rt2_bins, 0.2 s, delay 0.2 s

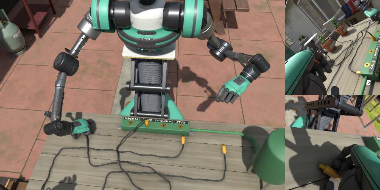R 501 -290 -2, -1 -1 -100, -75 66 0, 17, tips 17 24 106, 17 70 108, 6 43 74, -10 40 66, -21 39 60. L 401 347 196, 28 -30 -91, -61 68 -41, 18, tips 17 -24 106, 17 -70 108, 6 -43 74, -10 -40 66, -21 -39 60. Base. Camera 1066 112 1035, -62 -10 -78, -11 99 -4

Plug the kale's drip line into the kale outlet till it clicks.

0 128 128 128 128 128 128 209 128 128 128 128 128 128 128 128 128 128 128 128 128 128 128 128 128 128 128 128 128 207 128 128 128 128 128 128 128 128 128 128 128 128 128 128 128 128 128 128
